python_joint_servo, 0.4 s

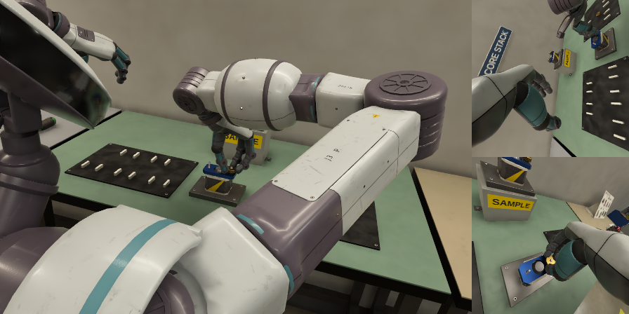R joints 147 30 -105 111 75 -101 122, 729 -70 957, 0 -1 -100, 71 -71 1, 14, tips 17 41 152, 35 74 154, 9 78 155. L joints 150 74 -85 125 78 -65 0, 686 298 1144, 50 27 -82, -65 75 -15, 68, tips 22 -14 154, 30 -102 155, 6 -102 155. Torso joints 288. Base. Camera -98 -341 1412, 86 27 -44, 34 -94 9
right.servo_j([2.573, 0.524, -1.833, 1.943, 1.306, -1.755, 2.131])
right.gripper.move(0.014)
right.move_thumb(0.017, 0.041, 0.152)
right.move_index(0.035, 0.074, 0.154)
right.move_middle(0.009, 0.078, 0.155)
left.servo_j([2.626, 1.283, -1.492, 2.185, 1.354, -1.134, -0.004])
left.gripper.move(0.068)
left.move_thumb(0.022, -0.014, 0.154)
left.move_index(0.030, -0.102, 0.155)
left.move_middle(0.006, -0.102, 0.155)
torso.move(0.288)
base.move(0.000, 0.000, 0.000)

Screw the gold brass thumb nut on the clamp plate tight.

right.servo_j([2.576, 0.530, -1.832, 1.951, 1.296, -1.744, 2.094])
right.gripper.move(0.017)
right.move_thumb(0.017, 0.040, 0.152)
right.move_index(0.035, 0.075, 0.154)
right.move_middle(0.008, 0.080, 0.155)
left.move_middle(0.006, -0.103, 0.155)
